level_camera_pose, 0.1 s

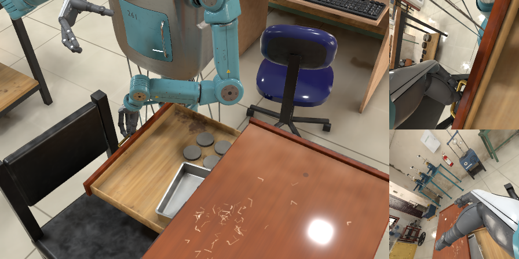R -266 571 886, 75 14 -64, -65 33 -68, 96, tips 15 -12 123, 21 106 124, 4 106 125. L -271 1091 1024, -10 90 -43, 60 -29 -75, 5, tips 19 -28 124, 20 -49 125, 4 -47 123. Camera 1110, -2 72 69, 100 3 0
R434643472575514436435533432096t500500500i500500500m500500500 L432773506490590457560471425005t500500500i500500500m500500500

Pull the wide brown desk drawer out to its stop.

L433767506490590457560470425005t499501500i500501499m500498500
